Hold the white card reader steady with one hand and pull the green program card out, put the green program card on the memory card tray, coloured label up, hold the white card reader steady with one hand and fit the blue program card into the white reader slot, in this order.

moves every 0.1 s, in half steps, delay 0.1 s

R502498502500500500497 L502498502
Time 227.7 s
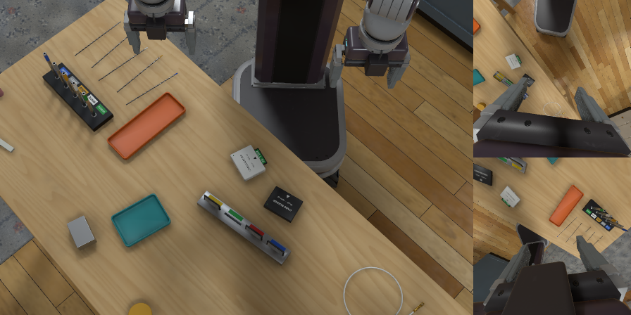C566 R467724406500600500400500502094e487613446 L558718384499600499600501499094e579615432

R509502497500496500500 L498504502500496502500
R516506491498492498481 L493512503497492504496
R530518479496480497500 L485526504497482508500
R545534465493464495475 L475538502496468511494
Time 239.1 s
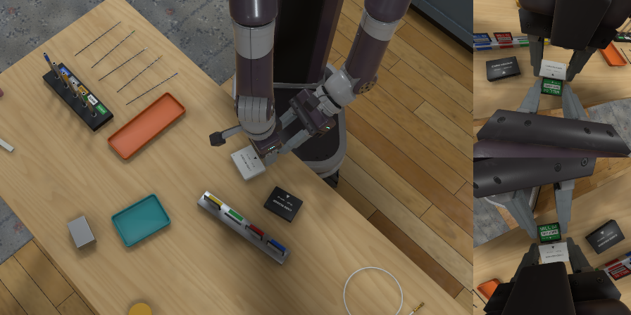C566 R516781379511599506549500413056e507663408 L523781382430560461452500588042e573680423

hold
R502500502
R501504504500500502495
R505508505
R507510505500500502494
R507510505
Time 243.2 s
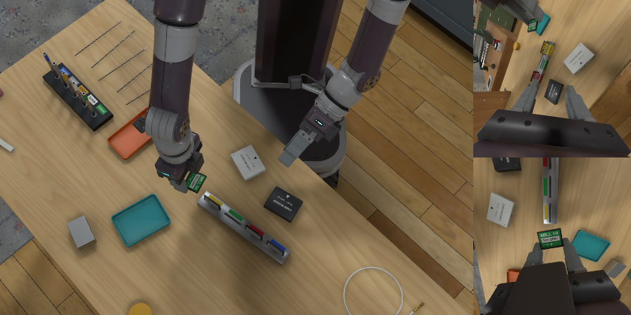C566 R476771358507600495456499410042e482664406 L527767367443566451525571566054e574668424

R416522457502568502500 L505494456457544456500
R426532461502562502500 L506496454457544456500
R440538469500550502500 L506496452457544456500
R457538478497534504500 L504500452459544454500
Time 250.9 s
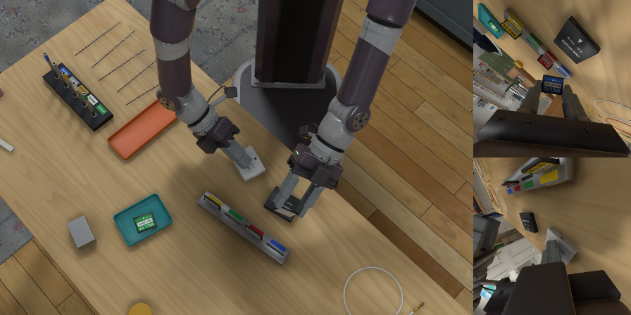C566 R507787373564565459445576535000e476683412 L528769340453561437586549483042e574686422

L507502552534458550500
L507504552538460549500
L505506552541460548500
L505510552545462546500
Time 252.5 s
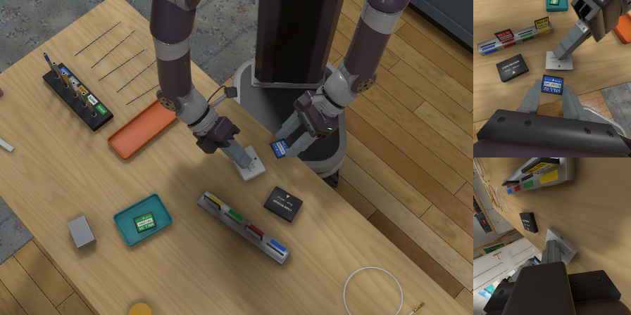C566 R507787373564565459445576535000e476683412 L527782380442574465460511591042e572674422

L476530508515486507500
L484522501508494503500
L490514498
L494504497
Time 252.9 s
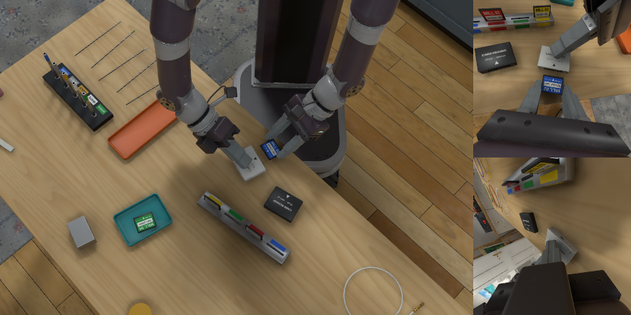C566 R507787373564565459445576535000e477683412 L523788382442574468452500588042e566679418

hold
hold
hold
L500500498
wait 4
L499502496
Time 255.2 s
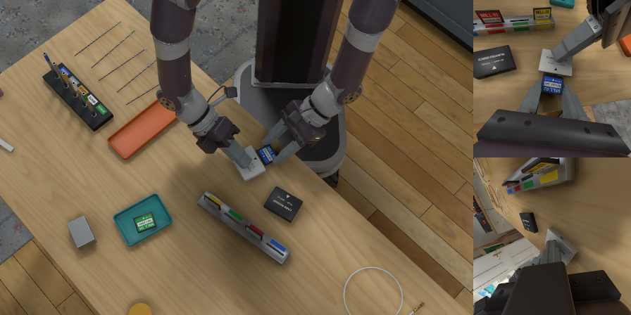C566 R507787373564565459445576535000e477683412 L521789380439573467453500588042e566682417

L498500500502502502500
L496500497502502502500
L494500497
L492500497502500500500
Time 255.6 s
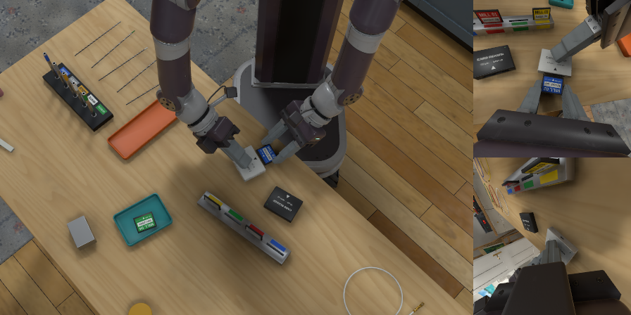C566 R507787373564565459445576535000e477683412 L520789380439572469453498588042e566682416

L491500494
L491500494
L491500494
R500500498500500500510 L502500500
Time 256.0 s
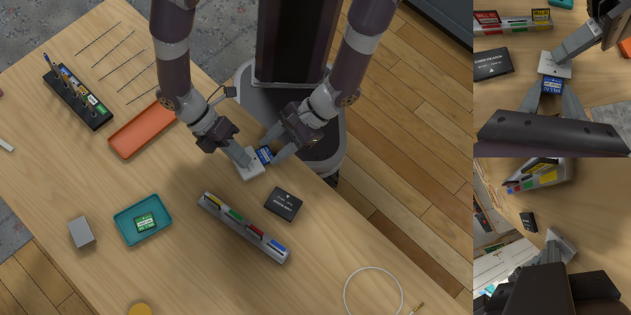C566 R507787373564565459445576535000e476683412 L519789379439573469453498588042e565682416

R500500498500500500505 L506500501
hold
hold
hold
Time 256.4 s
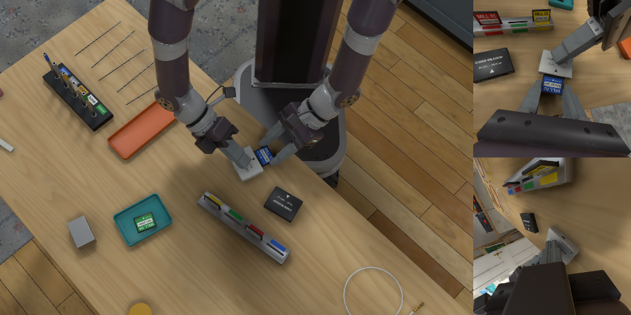C566 R507787372564565459446576535000e476683412 L519789379438573469453498588042e566682416

hold
R502504502
R502506502
R502508502
R504510503
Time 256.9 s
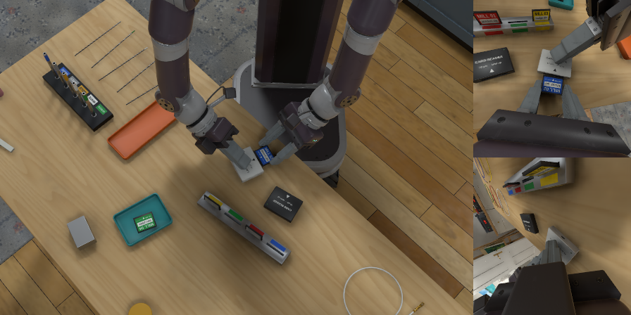C566 R507787372564565459446576535000e476683412 L519789379438573469453498588042e566682416

hold
hold
R504510503
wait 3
L502500500500502500500
R504512503
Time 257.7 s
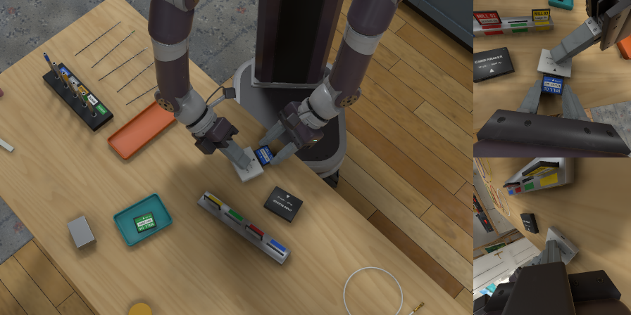C566 R507787372565564459446576535000e476683412 L519789379438573469453498588042e566682416

L504498499500504500500
hold
hold
hold
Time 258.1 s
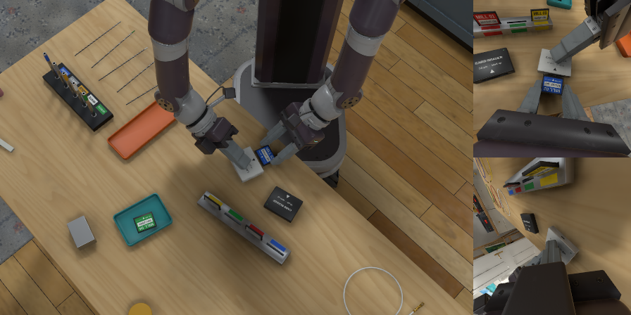C566 R507787372565564459446577535000e476683412 L520789379438573471455498589042e566682416

R504510503
hold
hold
hold
hold
L502498502
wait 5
L498500500
hold
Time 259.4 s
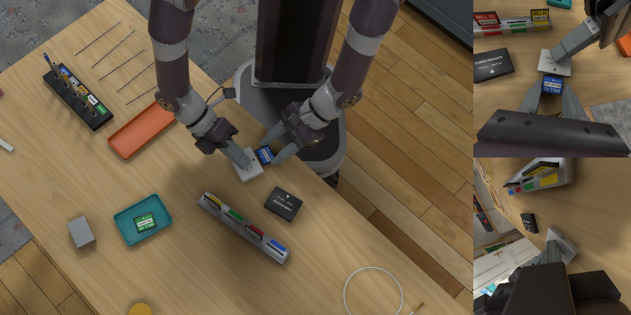C566 R507787372565564459446577535000e476683412 L520789379438573471455498589042e566682416

L496498499
L496498497
L494498497
L494500497
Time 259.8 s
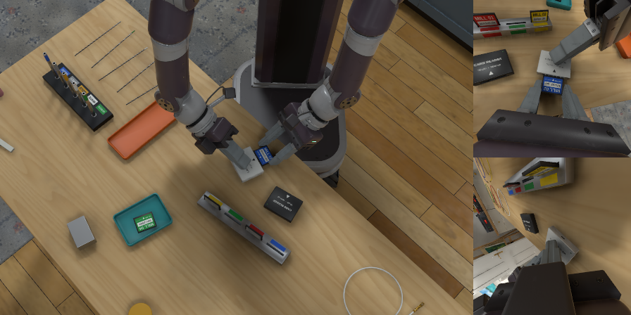C566 R507787372565564459446577535000e476683412 L519789379438573471455498589042e566682416

L492498497
L502498502
hold
hold
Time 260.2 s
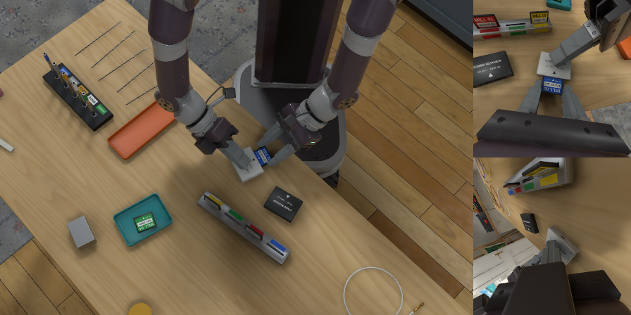C566 R507787372565564459446577535000e476683412 L518789379438573471455498589042e565682416

hold
hold
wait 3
L500500498500500502500
hold
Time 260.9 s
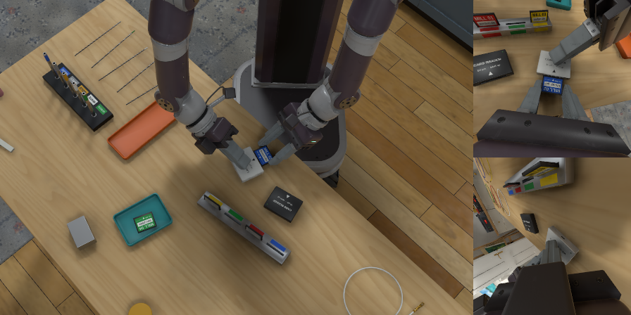C566 R507787372565564459446577535000e476683412 L518789379438573471455498589042e566682416

hold
L498498500
L496498499
L494500497500502502500
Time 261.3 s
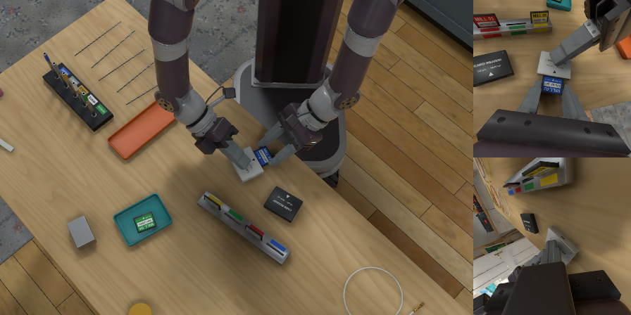C566 R507787372565564459446576535000e476683412 L518789379437572471455498589042e566682416

L496500497
L496500499498500502500
L492498497
L492498497
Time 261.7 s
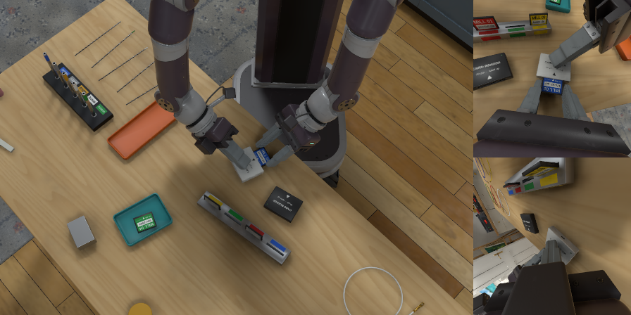C566 R507787372565564459446576535000e476683412 L517789378437571470456498590042e565683416

L492498497
L492498497
L494498497
hold
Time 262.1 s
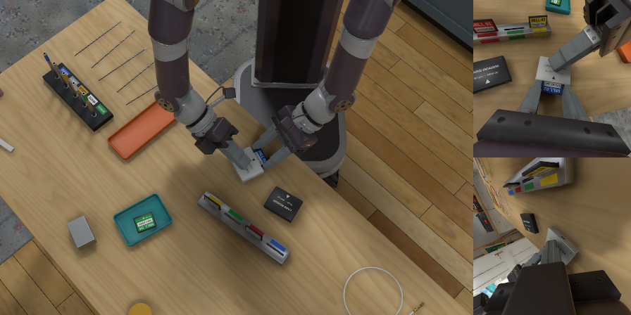C566 R507787372565564459446576535000e476683412 L515789377437571470456498590042e564683416

hold
hold
L500498500500500500512
hold
hold
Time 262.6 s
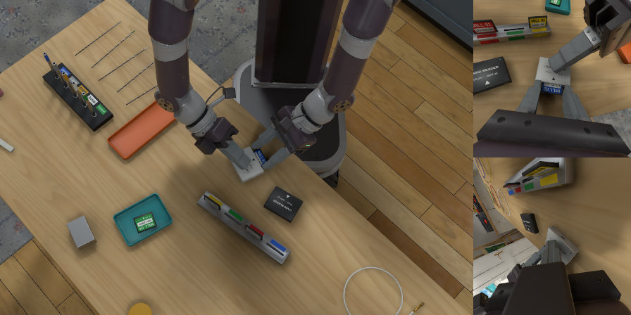C566 R507787372565564459446576535000e476683412 L515789377437571470456498590055e564683416

hold
L506500503502500498500
L511498506507500493500
L519494509515500484500
L524494512522502477500
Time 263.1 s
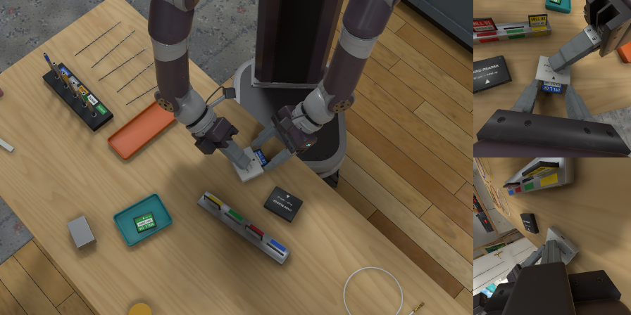C566 R507787372565564459446577535000e476683412 L516789377438573472456497590054e564682415

L524494512527502474500
R504512503 L523498510529504471500
L517500507525504470493
L511504504520504469500
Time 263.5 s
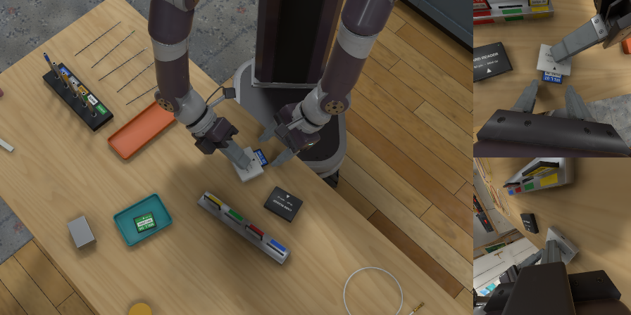C566 R507787372565564459446577535000e476683412 L520788380452586487456489589054e561674410

R504510503 L506506501511504469489
L504508501505502470500
L502506500500502474493
L502506500498502475500
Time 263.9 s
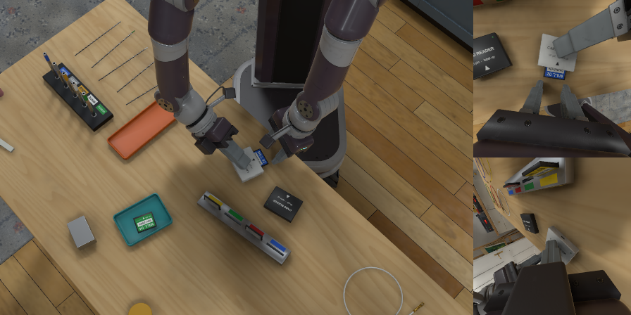C566 R507787372565564459446577535000e476683412 L521789380468595496456489589037e553671405

L500504500497502479495
L502504500497500481500
L502502500496500487500
L502500500497500493500
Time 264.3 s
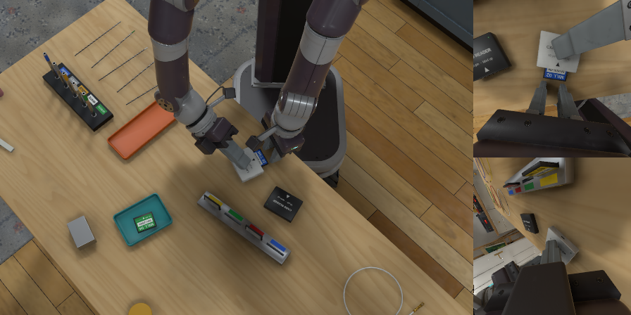C566 R507787372565564459446577535000e476683412 L521791380486599496455497589025e548672407

hold
hold
hold
L500500500
L496502499500498500500
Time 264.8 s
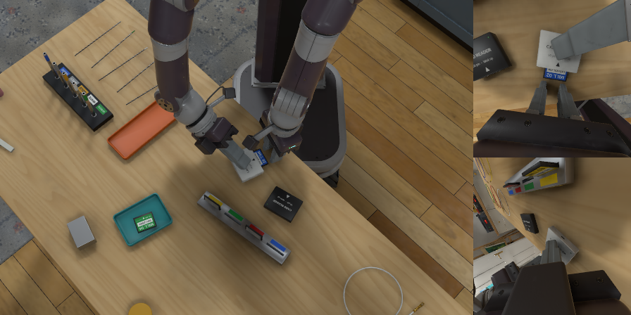C566 R507787372565564459446577535000e476683412 L521791380489599495455500590025e547672408

L494502497
R504512503 L492500497
L492500497
R505512505 L492500497
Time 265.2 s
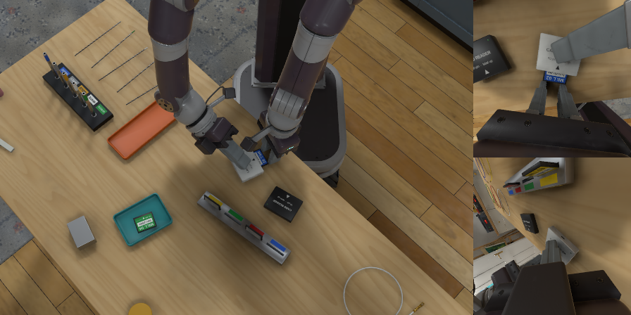C566 R507787372565564459446577535000e476683412 L520791380489599495455500589025e546673408

R507512505 L493498495498500500500
R509512506 L491496494
R511512508 L487496492
R515512509 L485496491
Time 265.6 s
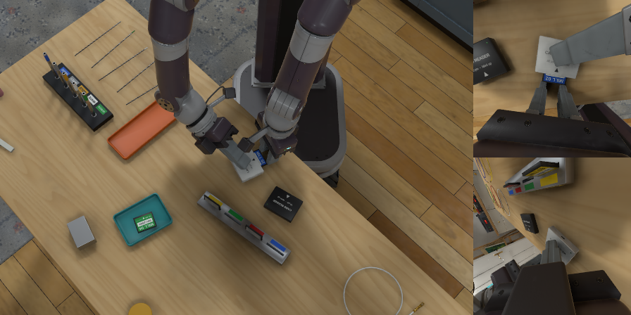C566 R507787372564564459446576535000e476683412 L519791380490599495454500589025e546673408

R517512509 L485496491
R518512511 L484494489
L485494491
L483494491
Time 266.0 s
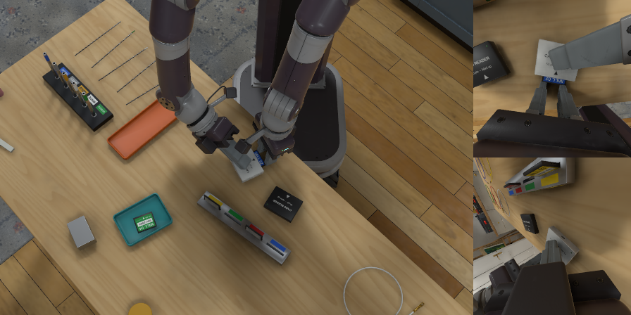C566 R507787372563565458445576535000e477683413 L518791379491599495454500589025e545674409

hold
hold
hold
L487496492
R513512508 L489496494
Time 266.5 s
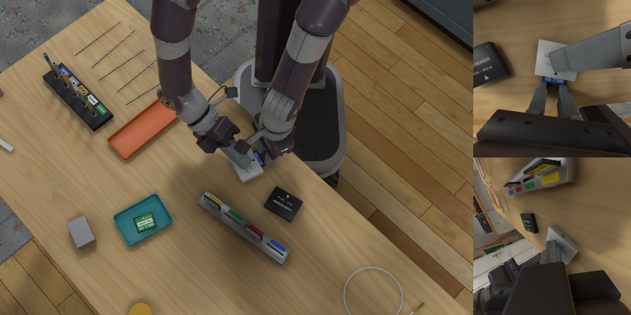C566 R507787372563565458445576535000e477682413 L518791379491600495454500589025e545674409

R511512506 L495496495
R508510503 L500494498
R506504503 L508488503
R506492503502498500508 L515480507500500502513
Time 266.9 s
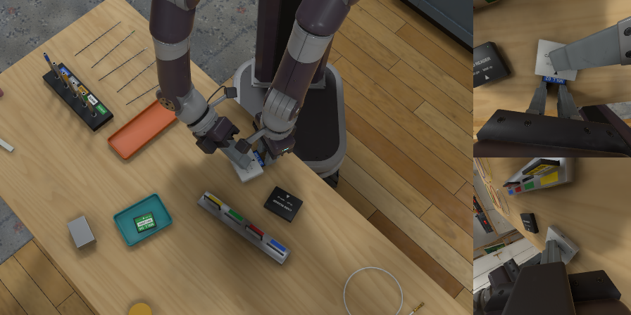C566 R507787373564565459446576535000e477683413 L518791379490599494455501589025e545674409

R501474506 L520464512
R492454509500500502526 L522448514500500502523
R481436515 L524434516
R474426520500500500523 L524430514500500500513
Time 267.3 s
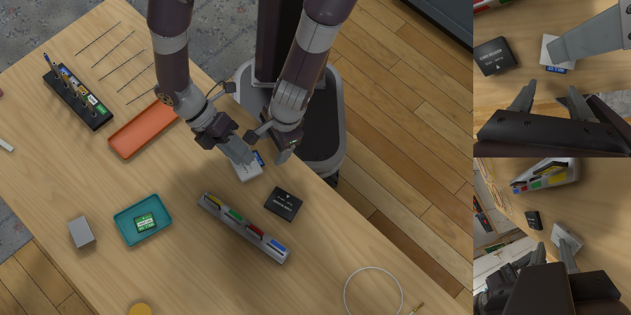C566 R506781373564566459445576536029e476678413 L522783381489599494454500589061e547665409

R470424523 L520436512
R470428521500498500508 L517450509
R477446516 L509470506
R486464512 L506488503
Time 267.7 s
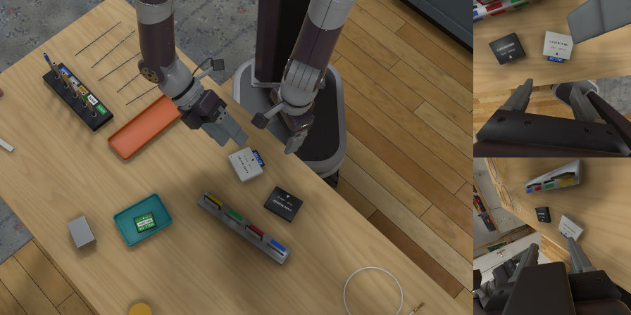C566 R501767377563566459445575535060e473663418 L525772383489599494454500589074e550652411

R495482507
hold
hold
L502498502
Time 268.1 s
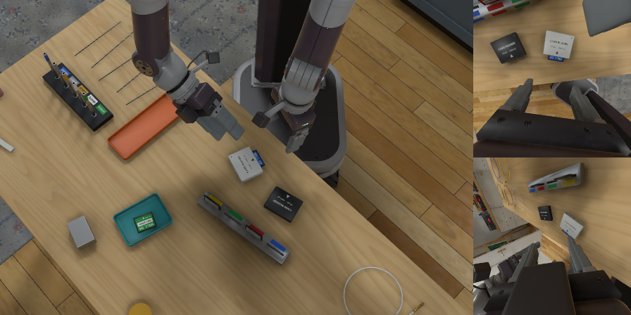C566 R499763379564566460445575535060e471659420 L526770383489599494454500589074e551651411

hold
hold
hold
hold
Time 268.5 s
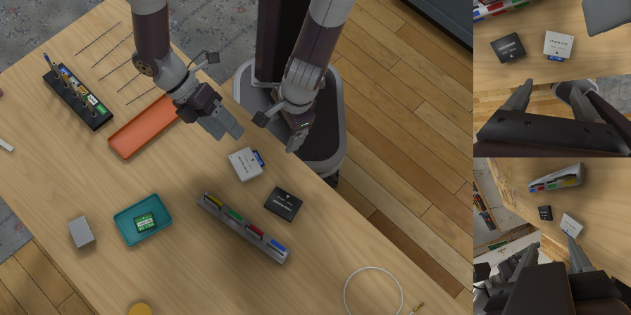C566 R499763379564566460445576535060e471659420 L526770383489599494455500589074e551651411

hold
hold
hold
hold
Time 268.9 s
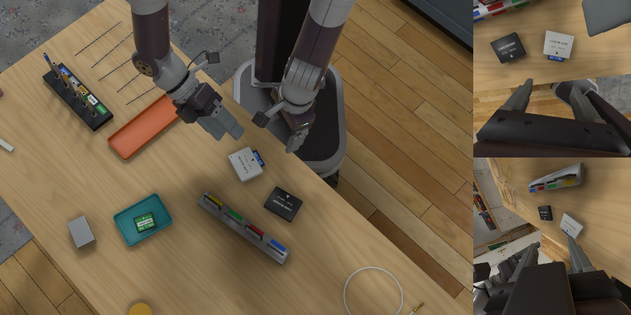C566 R499763379564566460445576535060e471659420 L526770383489599494454500589074e551651411

done
